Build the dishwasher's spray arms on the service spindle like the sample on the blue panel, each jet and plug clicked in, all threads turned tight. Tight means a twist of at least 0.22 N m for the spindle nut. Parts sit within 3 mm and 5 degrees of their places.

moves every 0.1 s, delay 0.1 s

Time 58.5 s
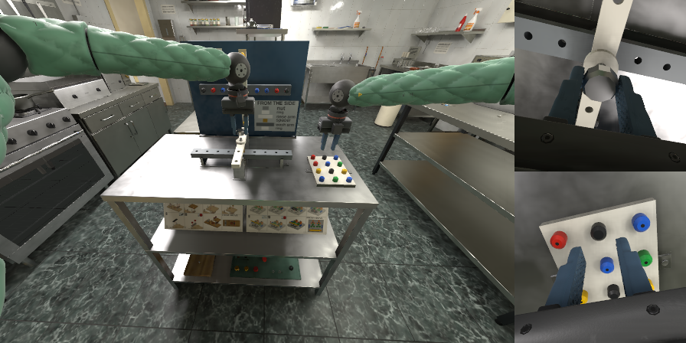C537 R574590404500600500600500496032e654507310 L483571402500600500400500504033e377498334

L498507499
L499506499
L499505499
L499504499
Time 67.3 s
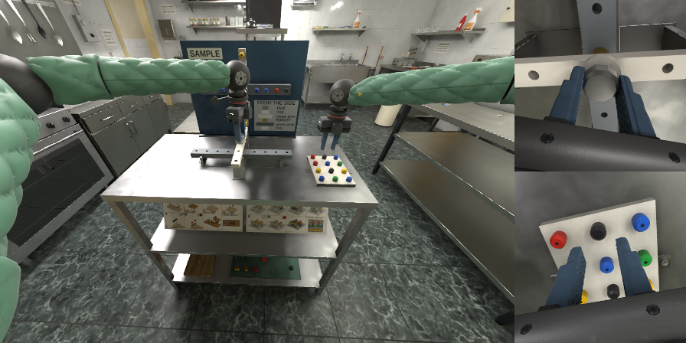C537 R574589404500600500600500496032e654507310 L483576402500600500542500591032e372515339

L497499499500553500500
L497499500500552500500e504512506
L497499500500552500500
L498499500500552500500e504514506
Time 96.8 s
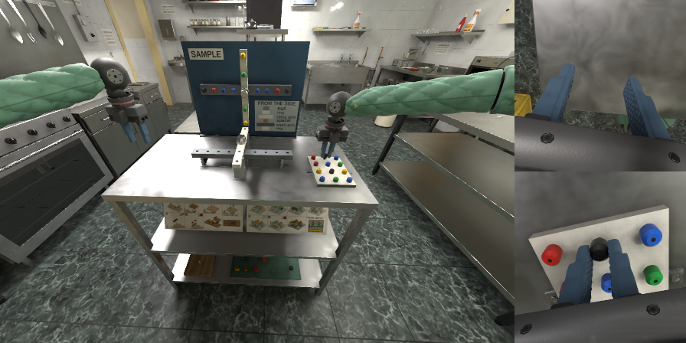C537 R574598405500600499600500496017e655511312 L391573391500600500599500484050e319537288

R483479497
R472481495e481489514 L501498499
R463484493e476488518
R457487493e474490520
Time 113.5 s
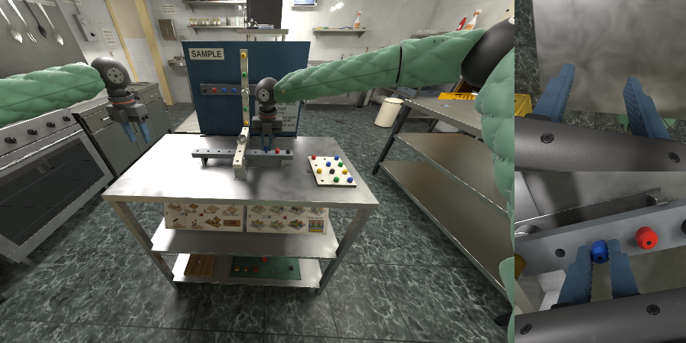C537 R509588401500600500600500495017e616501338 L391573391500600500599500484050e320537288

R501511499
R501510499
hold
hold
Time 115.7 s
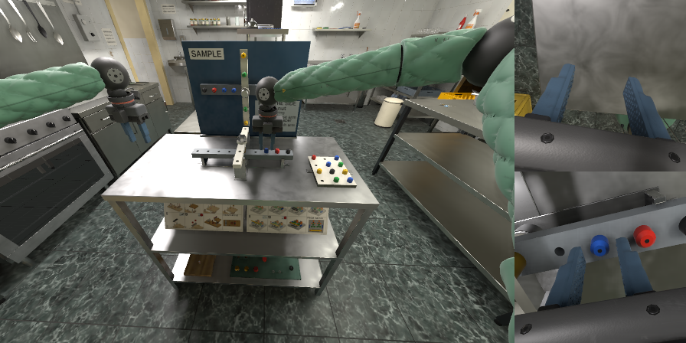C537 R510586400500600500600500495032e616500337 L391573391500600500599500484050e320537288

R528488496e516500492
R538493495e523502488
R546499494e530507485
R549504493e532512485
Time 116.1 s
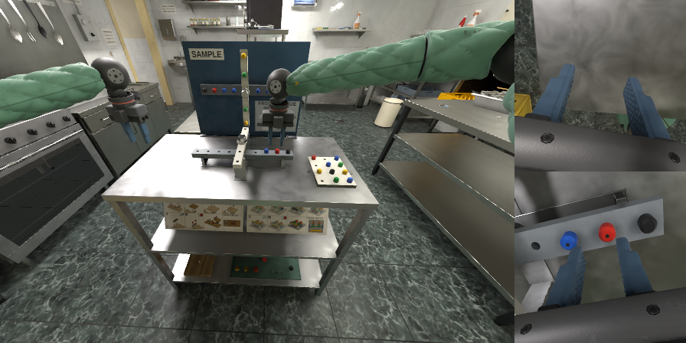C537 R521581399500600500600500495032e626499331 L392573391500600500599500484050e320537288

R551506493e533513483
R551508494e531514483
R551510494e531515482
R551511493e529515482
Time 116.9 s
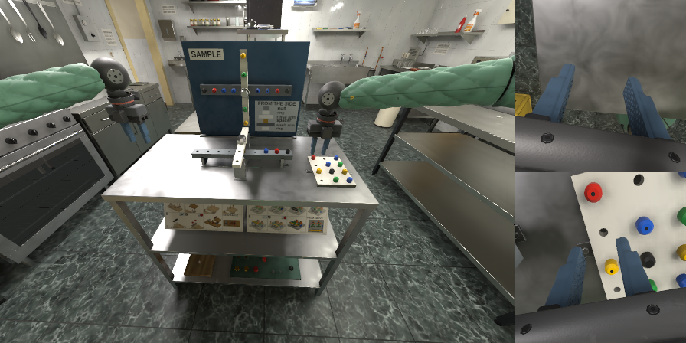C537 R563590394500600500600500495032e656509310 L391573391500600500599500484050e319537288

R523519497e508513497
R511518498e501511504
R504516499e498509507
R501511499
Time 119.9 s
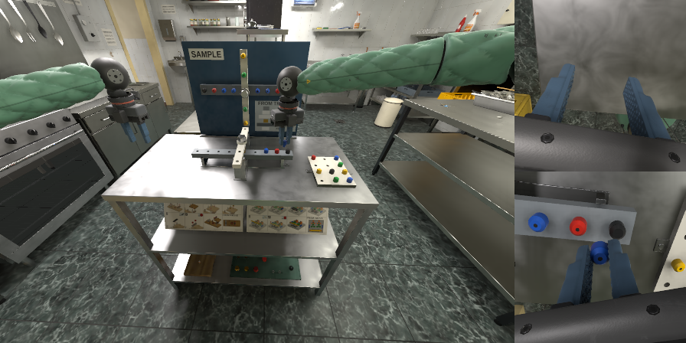C537 R524579399500600499595500531017e629501330 L391573391500600500599500484050e319537288

R453501504500491501500e457505525
R460504503500492500500e462508522
R469507502500494500500e469510518
R482508501501496501500
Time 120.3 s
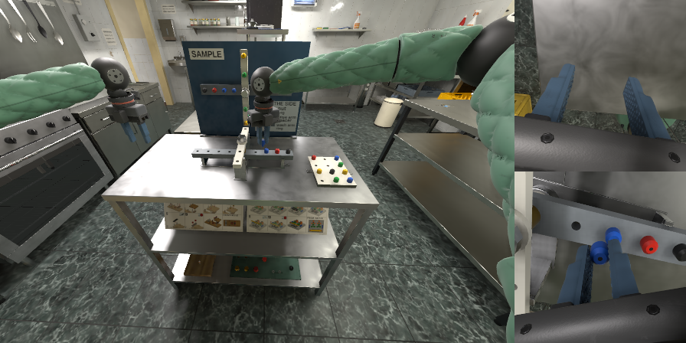C537 R504580401501600499590500543017e612501339 L391574391500600500599500484050e320537288

R493506500501498501500
R499502499
hold
hold
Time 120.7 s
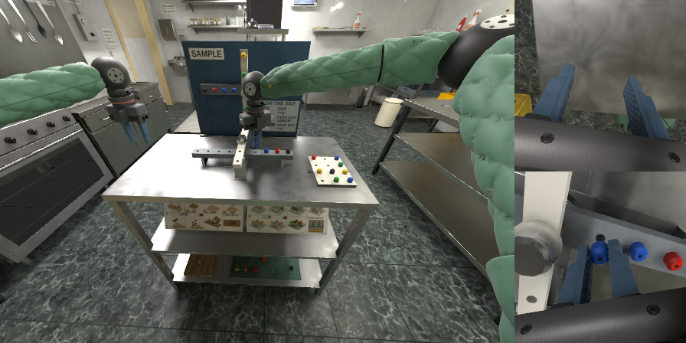C537 R498583401500600500589500546017e608503342 L392573391500600500599500484050e320537288

R500504498
R501508498
R502510499
R502509499
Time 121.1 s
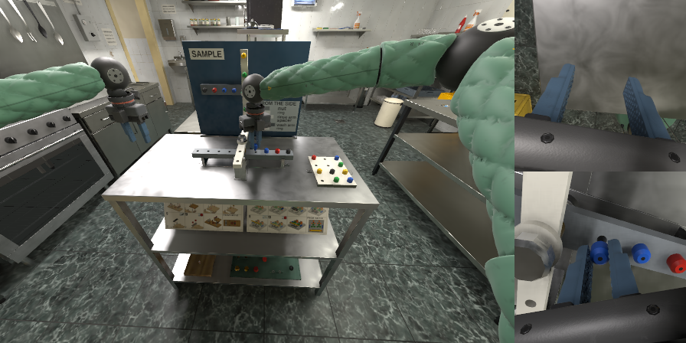C537 R498585401500600500589500546017e608504342 L392573391500600500599500484050e320537288

R501510499
R501510499
R501510499
R501511499e493508506
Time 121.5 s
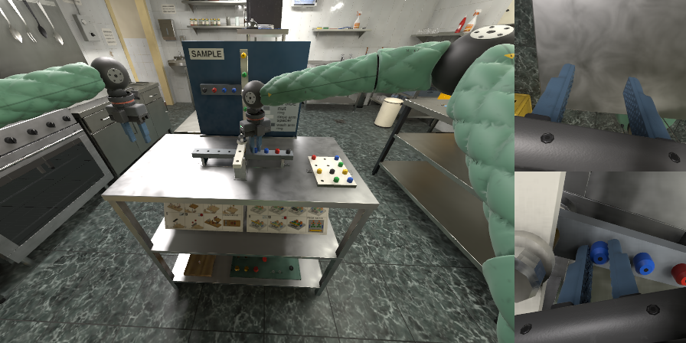C537 R498590401500600500589500546017e608506343 L392573391500600500599500484050e320537288

R501511499
hold
R501506499
R501501499
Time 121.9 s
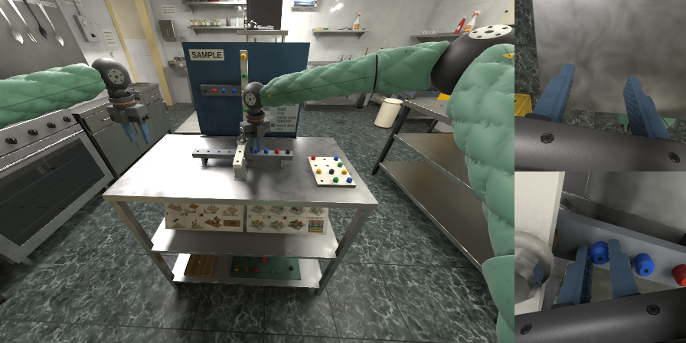C537 R498590402500600500589500546017e607506344 L391574392500600500599500484050e320537289

R501499499
R501497499
hold
hold
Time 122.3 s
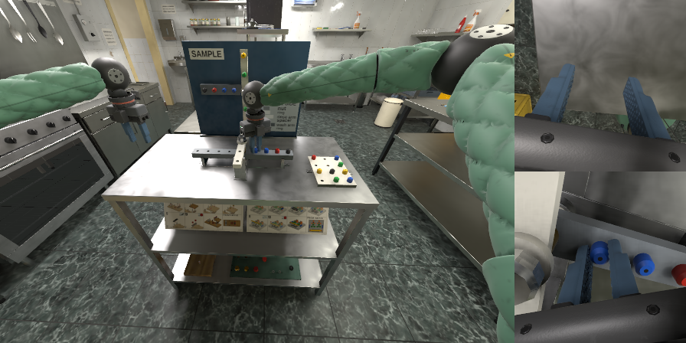C537 R498590401500600499589500546017e608506343 L392573391500600500599500484050e320537289

hold
hold
R500497498500500500515
R500498498
hold
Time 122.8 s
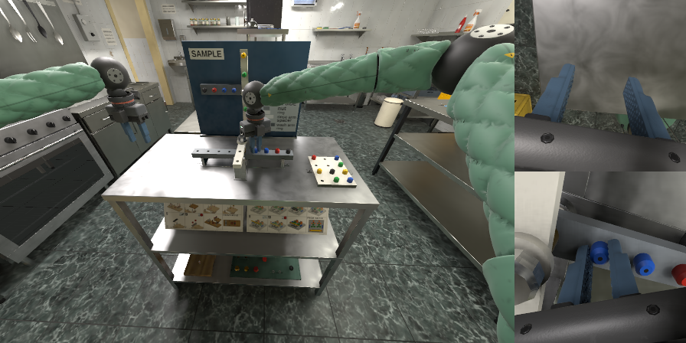C537 R498590401500600500589500546017e608506343 L392573391500600500599500484050e320537288

hold
R502498499
R502495500
R502488499
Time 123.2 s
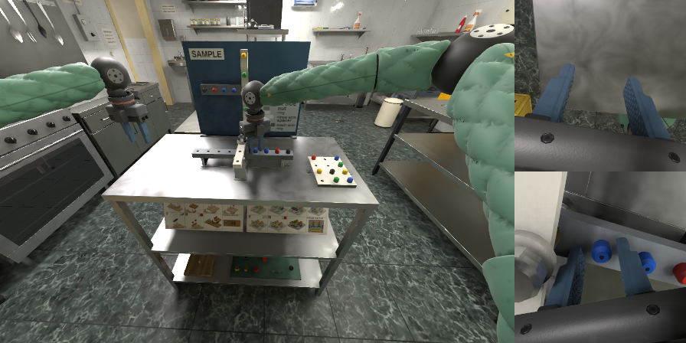C537 R498590401500600500589500546032e608506343 L392573391500600500599500484050e320537288

R503483499
R510481499500501500500
R520482500500502500500e510496494
R533486500500503500500e519497490
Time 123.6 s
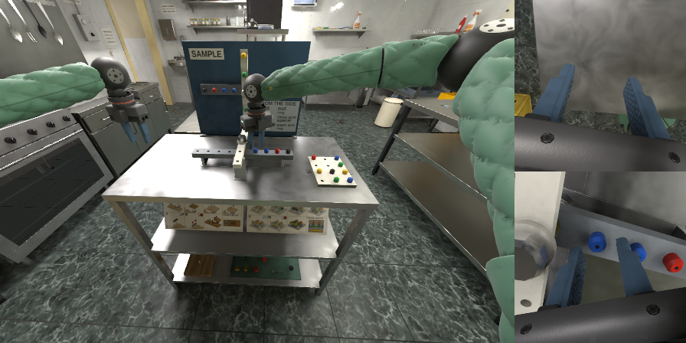C537 R500584401500600500589500546032e610503341 L392573391500600500599500484050e320537288

R543490501500504500500e527502488
R549495502500504500500e531506487
R551498501500504500500e531507486
R552501501500504500500e532510485
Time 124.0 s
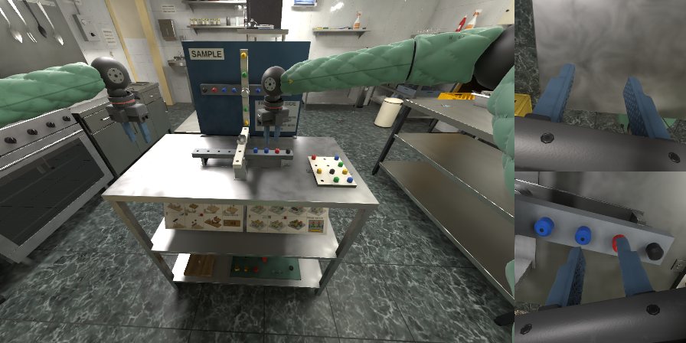C537 R517580402500600500591500541032e623502334 L392573391500600500599500484050e320537288

R551502501500504500500e529511486
R552504502500504500500e529511485
R552505502500504500500e527512485
R552505501500504500500e526514485
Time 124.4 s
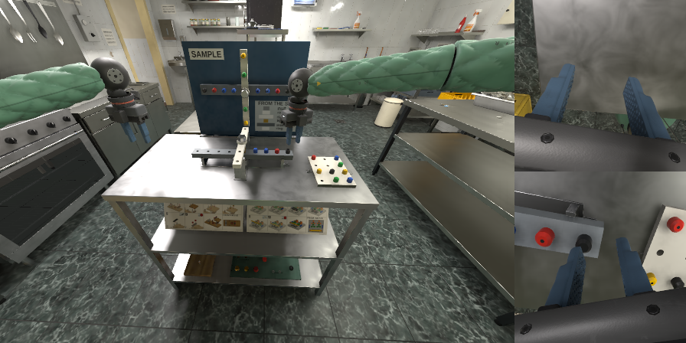C537 R539581403500600500593500536032e638505325 L391573391500600500599500484050e319537288

R552506501500504499500e524513485
R552507501500504499500e523511484
R551509501500504500500e522514485
R549511501500504500500e520515486
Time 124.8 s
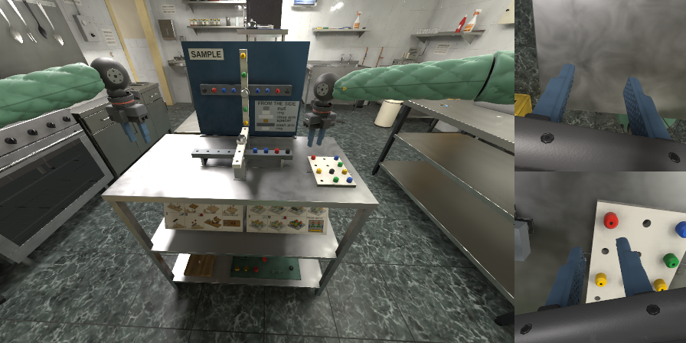C537 R562585404500600500595500530032e651509316 L391573391500600500599500484050e319537288

R548514502500504500500e518515487
R541517502500504500500e514515491
R533520500500503500500e510515495
R520521499500502499500e504513501
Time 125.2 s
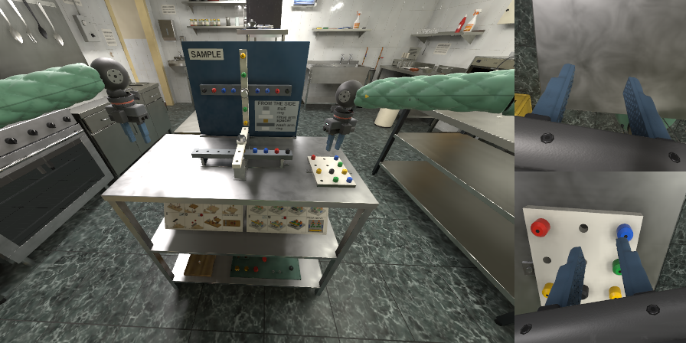C537 R581591405499600499597501524032e661515307 L391573391500600500599500484050e319537288

R509521499e499511506
R502516499e496507508
R500510499
R500504499
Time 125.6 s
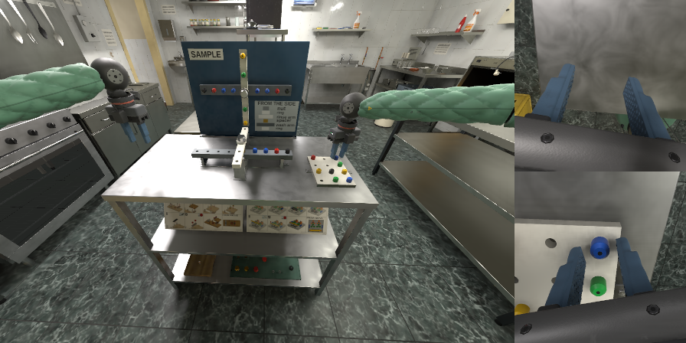C537 R587600405500600499598500522032e663519306 L391573391500600500599500484050e319537288

hold
hold
R501498499501501500468
hold
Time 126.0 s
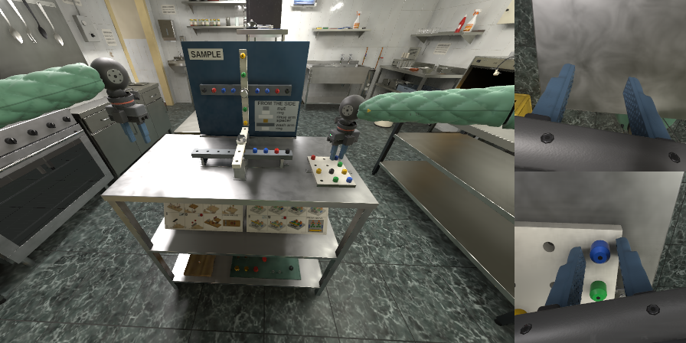C537 R587602405500600499598500522032e663519307 L391573391500600500599500484050e319537288

R501499499500500501500
hold
R500498499
R500491499
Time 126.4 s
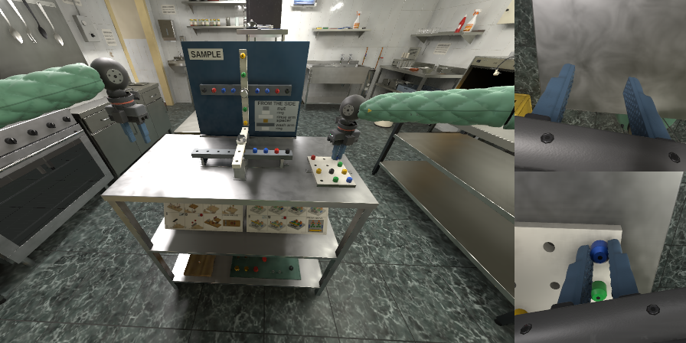C537 R587601405500600500598500522017e663520306 L391573391500600500599500484050e319537288

R498482499
R489478499500498500500
R477478498500496500500
R465475498500495500500e478486520
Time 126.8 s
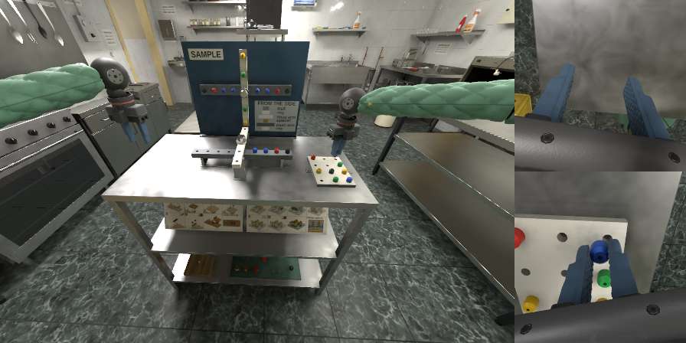C537 R583595405500600500597500524016e662518307 L391573391500600500599500484050e319537289

R459474498500494500500e474483522
R455472498500493500500e472484523
R453472498500493500500e471487524
R454472498500493500500e469487524
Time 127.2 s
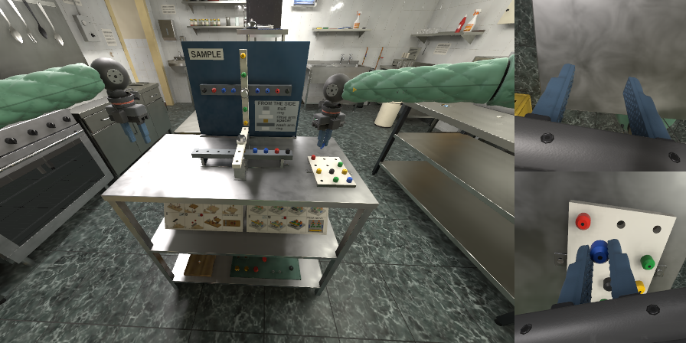C537 R565583405500600500594500533016e654510313 L391573391500600500599500484050e319537288

R454473497500493501500e468487523
R454473497500493501500e467487522
R454474497500493500500e466488522
R452473498501493500500e463488523
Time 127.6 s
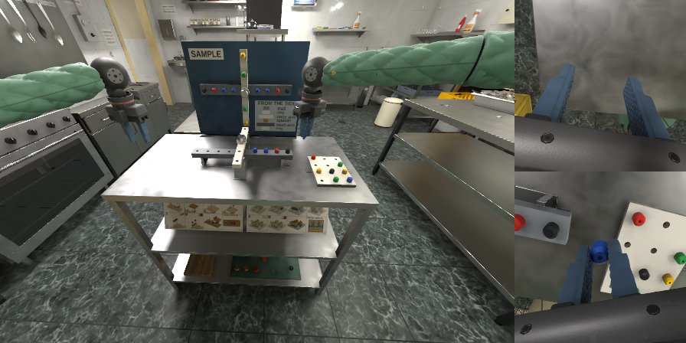C537 R545572404500600499591500543016e642503321 L391573391500600500599500484050e319537288

R453473498500494500500e463489522
R454474498500494501500e463490520
R452476497500493501500e461491520
R452477497501493500500e459493520
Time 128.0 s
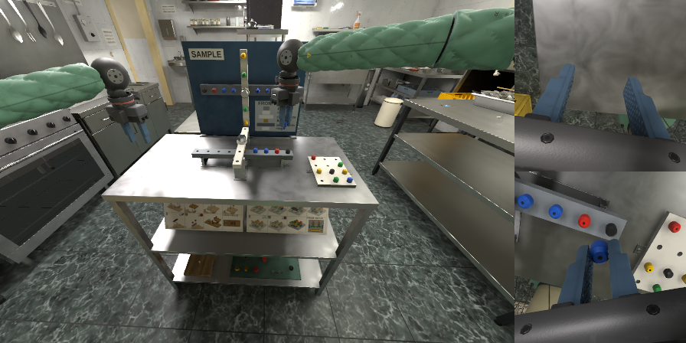C537 R523561404500600500586500551016e628496328 L391573391500600500599500484050e319537288

R452480497500493500500e458494519
R451483498500493501500e456496519
R450488498500494501500e454498520
R451495497500494500500e454502520
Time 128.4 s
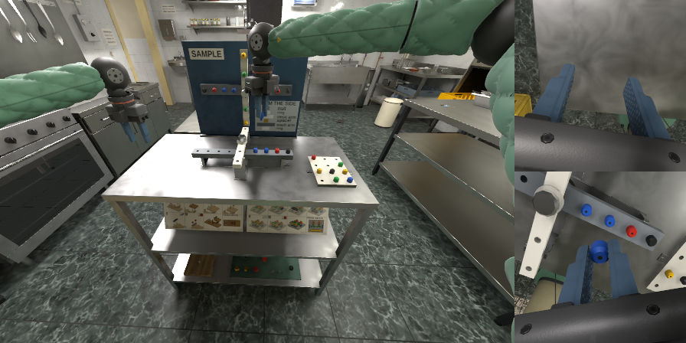C537 R501553403500600500580500560016e611491335 L391573391500600500599500484050e320537288

R450502498501493500500e453506520
R455513498501495501500e457511519
R463522498500497501500e464516518
R471534498e469521518
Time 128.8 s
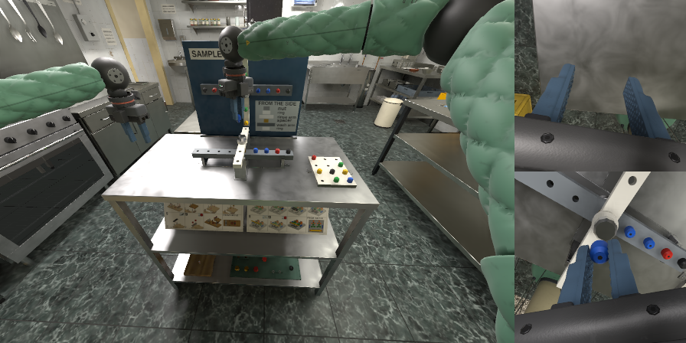C537 R481557403500600500575500567016e594492341 L392573391500600500599500484050e320537288

R479542498e475524517
R487543498e482525515
R493540498e487524513
R498530498
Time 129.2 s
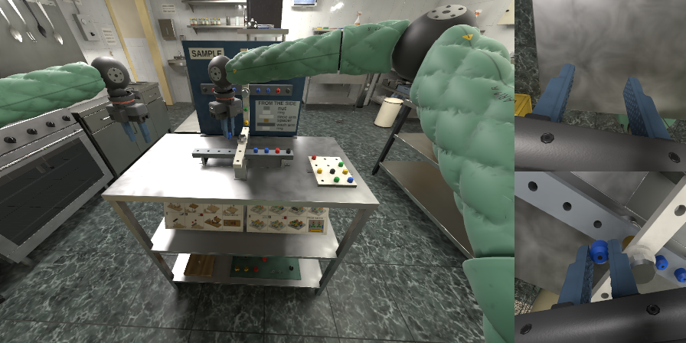C537 R472575402500600499574501567016e586499347 L392573391500600500599500484050e320536288

R500520499
R501509499
hold
hold
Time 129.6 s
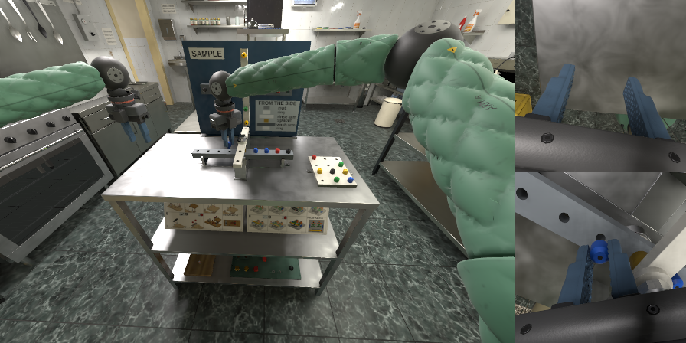C537 R471583402500600500574501567016e585504349 L392573391500600500599500484050e320536288

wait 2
R501503499
R501508499501500500500
R501510499
R501508499
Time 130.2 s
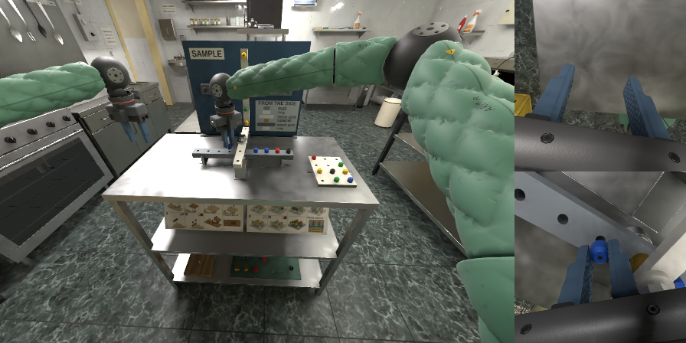C537 R471585402500600500574500567016e585505349 L392573391500600500599500484050e320536288

R501509499
R501510498
R501510498
R501510499e491509505
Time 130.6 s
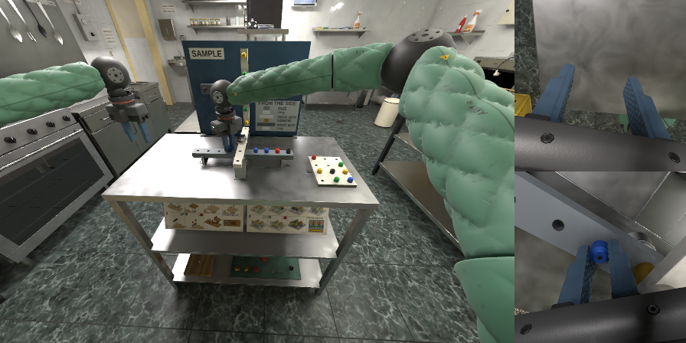C537 R471590402500600500574500567016e585507350 L392573391500600500599500484050e320536288

R501510499
hold
R501506499
R501501499
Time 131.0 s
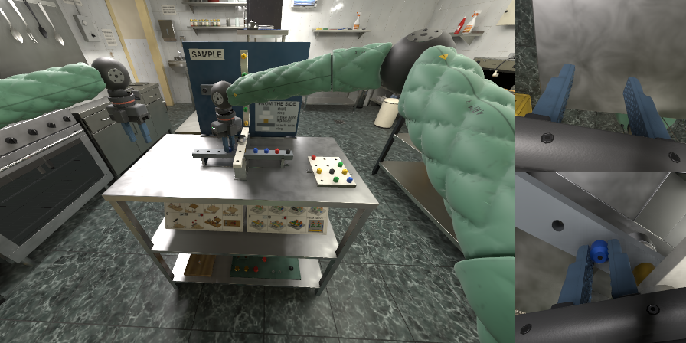C537 R471590403499600501574500567016e584507351 L392573391500600500599500484050e320537289

R501499499
R501497499
hold
hold
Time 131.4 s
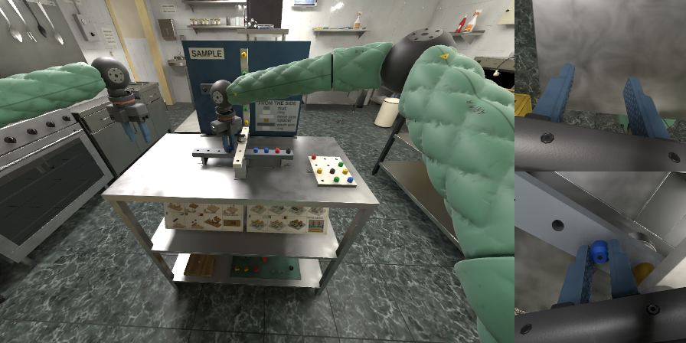C537 R471590402500600500574500567016e584506350 L392573391500600500599500484050e320536289

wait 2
R501497498500500500515
R501498498
hold
R501497499
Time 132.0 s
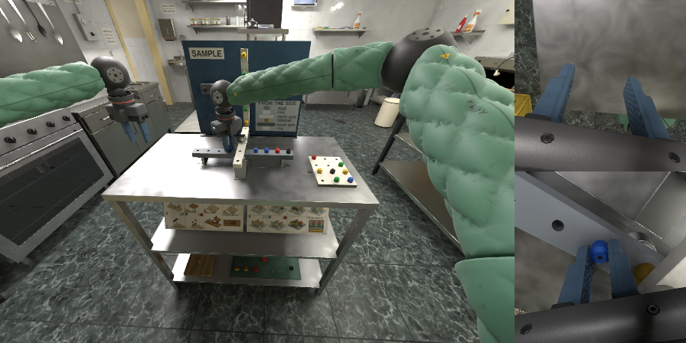C537 R471590402500600500574500567016e585506350 L392573391500600500599500484050e320536288

R501497500
R501495499
R501488499
R501479499
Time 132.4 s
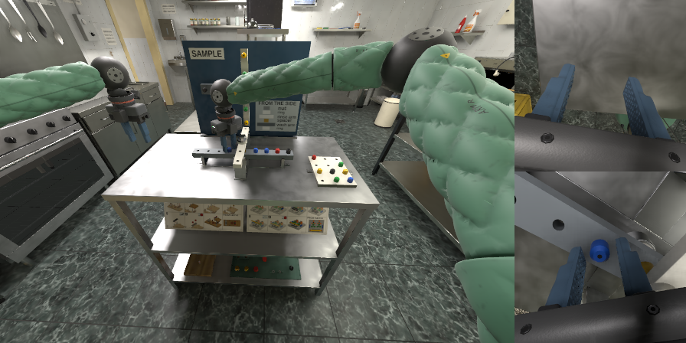C537 R471589402500600500574500567031e585506350 L392573391500600500599500484050e320536288

R501466499e493490498
R502457498e494486496
R505455497e497486495
R511459496e502489494
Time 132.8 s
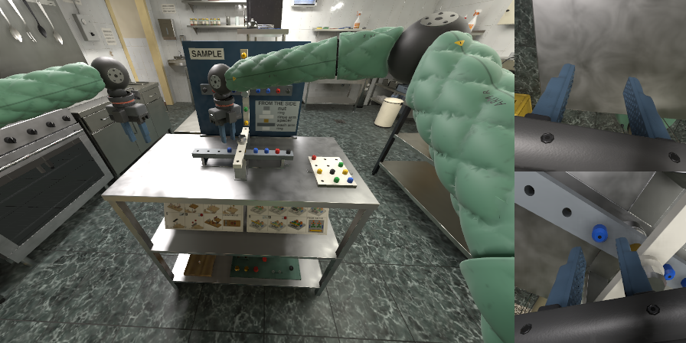C537 R471576402500600500574500567031e585500347 L392573391500600500599500484050e320537288

R518468495e509492494
R525478492
R535491489500503500500
R542501487500507500500
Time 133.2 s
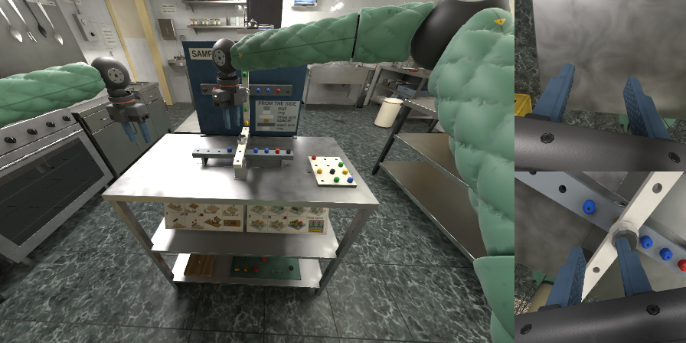C537 R479562400500600500574500567031e592494343 L392573391500600500599500484050e320537289

R547508486500509500500e535503490
R548511484500509500500e536503488
R548512484499510500500e536506487
R549513484499510500500e537509486
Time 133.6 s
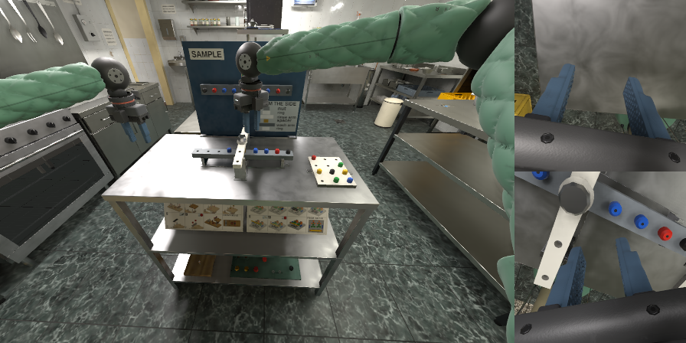C537 R497565394500600501582500558031e610493336 L392573391500600500599500484050e320537288

R549513485500510500500e537509485
R550513485500510499500e537509483
R550512484500510499500e536511482
R550513484500510500500e537512480
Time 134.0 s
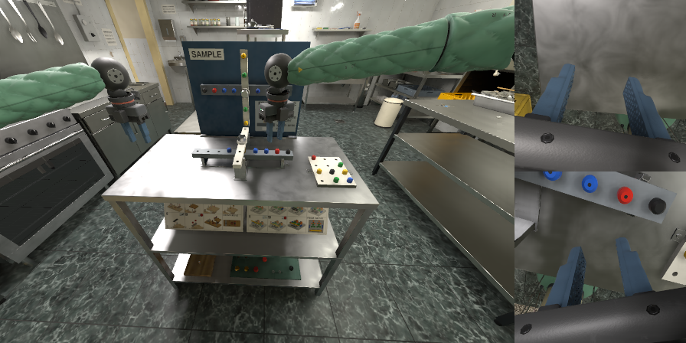C537 R518571388500600501590500544031e628495327 L391573391500600500599500484050e320537288

R550512484500510500500e536512479
R549513484499510500500e534513478
R548513485499510500500e533515477
R548512485500510500500e532516476
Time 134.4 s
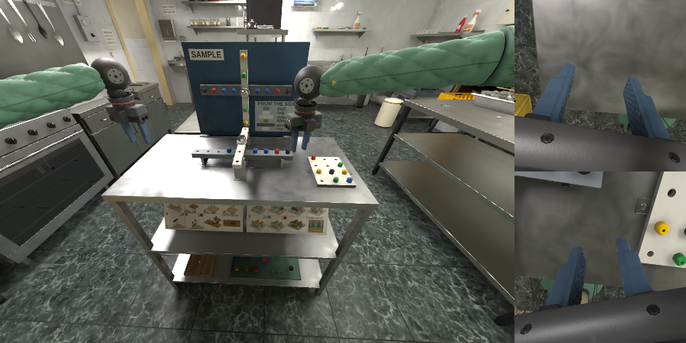C537 R540578381500600500595500530031e646500315 L391573391500600500599500484050e319537289

R550512485500510500500e533516473
R549513485500509500500e530517473
R550514484500510499500e530520472
R549513485500510499500e529521471
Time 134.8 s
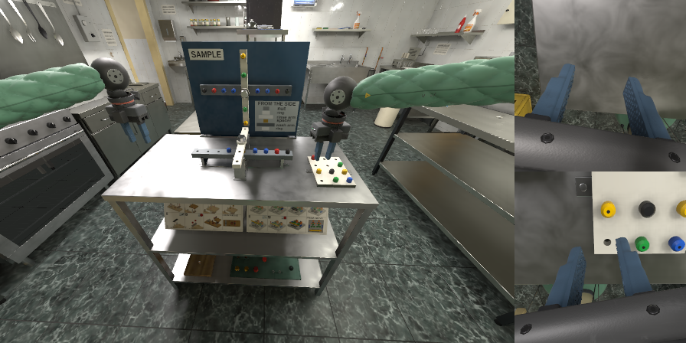C537 R564584374500600500599500514031e666509297 L391573391500600500599500484050e319537289

R546515486500509500500e525520472
R542519487500509500500e522521475
R529522490500507500500e514516485
R517523494500506500500e507519497
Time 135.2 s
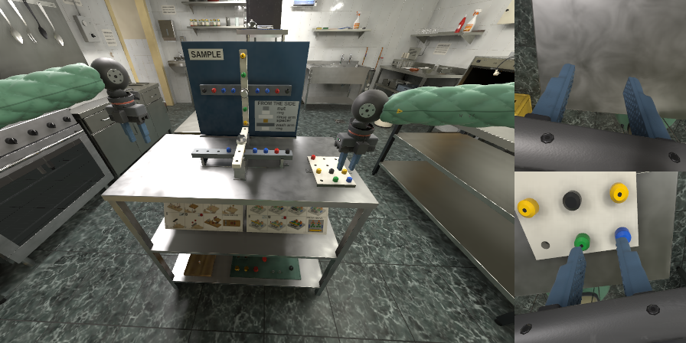C537 R581591369500600501600500501031e675516287 L391573391500600500599500484050e319537289

R508521497e505525504
R502516499
R500509499
hold
